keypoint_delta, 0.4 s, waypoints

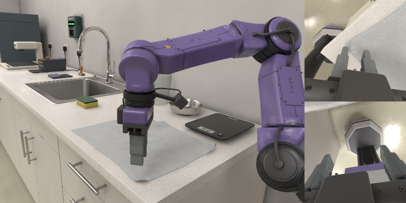R 623 177 479, 0 100 0, 66 0 -75, 94. L -23 267 476, 0 100 0, 16 0 99, 28. Camera 1238, 1 28 96, 100 -3 0

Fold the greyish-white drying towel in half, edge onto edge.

R500500500 L427484590522500492480500509
